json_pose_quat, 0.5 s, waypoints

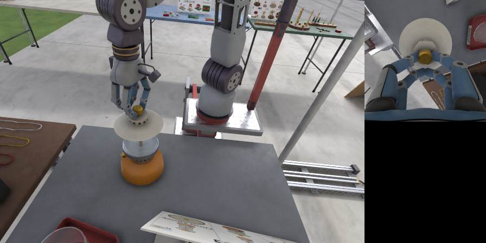R 604 -285 273, 0 1 -100, 91 -41 0, 20, tips 19 -18 146, 18 19 146, -18 5 142, -18 -5 142. Base. Camera 1047 -144 623, -75 0 -66, -6 99 8
{"arm": {"position": [0.604, -0.285, 0.273], "rotation": [0.002, -0.838, -0.545, -0.001], "gripper": 0.020, "thumb": [0.019, -0.018, 0.146], "index": [0.018, 0.019, 0.146], "middle": [-0.018, 0.005, 0.142], "ring": [-0.018, -0.005, 0.142]}, "base": [0.000, 0.000, 0.000]}

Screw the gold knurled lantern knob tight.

{"arm": {"position": [0.594, -0.272, 0.270], "rotation": [0.002, -0.996, -0.093, 0.001], "gripper": 0.006, "thumb": [0.019, 0.010, 0.132], "index": [0.018, -0.020, 0.124], "middle": [-0.018, -0.018, 0.127], "ring": [-0.018, 0.019, 0.127]}}
